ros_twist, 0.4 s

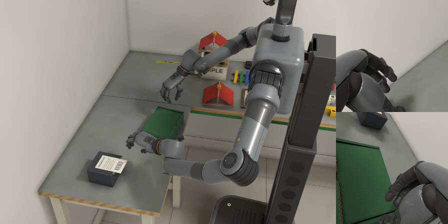R 490 -111 141, 1 -4 -100, 75 66 -1, 23, tips 17 26 123, 25 65 124, 6 66 125, -14 67 121. L 537 231 117, 50 -22 -83, -82 18 -54, 39, tips 17 -21 124, 27 -82 125, 6 -71 124, -15 -71 121. Base. Camera 81 1265 1152, 24 -76 -61, -96 -30 -1

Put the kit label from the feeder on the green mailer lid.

right_twist: {linear: {x: 0.015, y: -0.121, z: -0.006}, angular: {x: -0.03, y: -0.02, z: 0.58}}
right_gripper: {position: 0.022}
right_thumb: {thumb_x: 0.000, thumb_y: -0.001, thumb_z: 0.002}
right_index: {index_x: -0.001, index_y: 0.004, index_z: 0.000}
right_middle: {middle_x: 0.000, middle_y: 0.002, middle_z: 0.000}
right_ring: {ring_x: 0.000, ring_y: 0.000, ring_z: 0.000}
left_twist: {linear: {x: -0.056, y: 0.122, z: -0.009}, angular: {x: 0.03, y: -0.56, z: 0.41}}
left_gripper: {position: 0.032}
left_thumb: {thumb_x: 0.000, thumb_y: -0.005, thumb_z: -0.001}
left_index: {index_x: -0.001, index_y: 0.008, index_z: 0.000}
left_middle: {middle_x: 0.000, middle_y: 0.000, middle_z: 0.000}
left_ring: {ring_x: 0.000, ring_y: 0.000, ring_z: 0.000}
cmd_vel: {linear: {x: 0.000, y: 0.000}, angular: {z: 0.000}}
